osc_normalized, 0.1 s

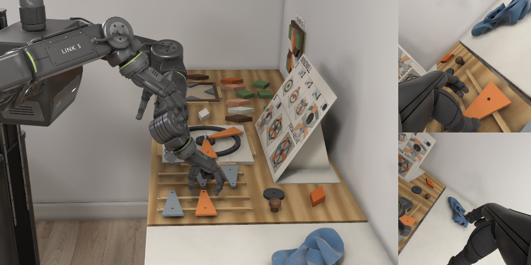R 451 -279 321, 0 0 -100, 100 0 0, 81, tips 13 -10 103, 18 89 104, 3 90 105, -11 90 102, -24 88 86. L 527 -110 50, 0 0 -100, -98 -19 0, 47, tips 13 -9 105, 20 -69 105, 5 -69 105, -8 -34 55, -18 -33 50. Base. Camera 693 -1381 787, -13 90 -41, 99 15 1

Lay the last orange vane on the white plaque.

[0.000, 0.000, 0.000, 0.000, 0.000, 0.000, -1.00, 0.000, 0.000, 0.000, 0.000, 0.000, 0.000, 0.000, 0.000, 0.000, 0.000, 0.000, 0.000, 0.000, 0.000, 0.000, 0.000, 0.006, -0.037, 0.000, 0.000, 0.000, -0.16, 0.000, 0.000, 0.000, 0.000, 0.000, 0.000, 0.000, 0.000, 0.000, 0.000, 0.000, 0.000, 0.000, 0.000, 0.000, 0.000, 0.000, 0.000]
